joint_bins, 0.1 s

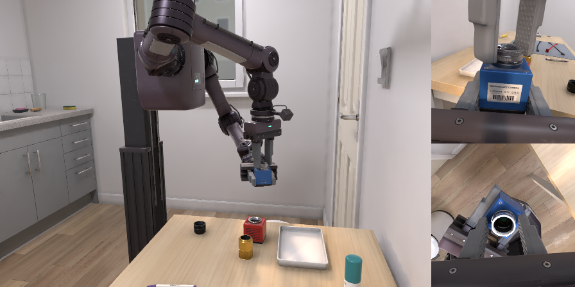R joints 117 60 -128 121 -71 4 1, 399 -269 934, 0 0 -100, -55 -83 0, 38. L joints 24 6 -73 76 -3 14 -156, 402 -284 883, 27 -96 0, -96 -27 0, 45. Torso joints 745. Camera 507 -1215 1187, -25 95 -20, 97 25 -3

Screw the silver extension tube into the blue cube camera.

133 125 121 128 132 130 87 88 128 128 128 128 128 128 128 80 128
